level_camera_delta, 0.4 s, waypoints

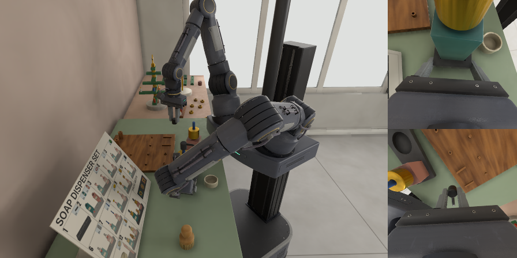R -91 512 972, -1 100 0, -88 -1 47, 23. L -45 648 665, 13 76 63, 98 0 -21, 88. Base. Camera 672, 0 50 86, 100 0 0

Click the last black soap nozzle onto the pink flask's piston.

R530460460500571499490 L500501500500500500493 B500500500
